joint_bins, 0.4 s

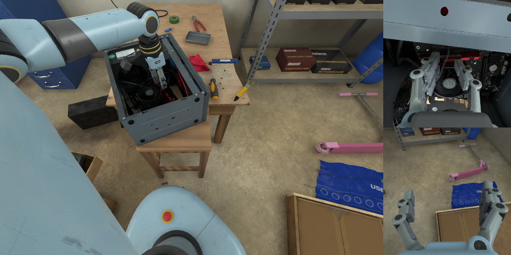R joints -3 13 95 36 -29 138, 526 -268 615, 83 21 -52, 36 -91 21, 104. L joints 2 33 85 34 -77 -20, 379 458 530, 7 -1 -100, -30 -96 -1, 28. Torso joints 323. Camera 127 47 980, 36 36 -86, 70 -71 0

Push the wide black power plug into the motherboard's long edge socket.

128 128 128 128 128 128 255 125 132 136 132 125 132 69 128
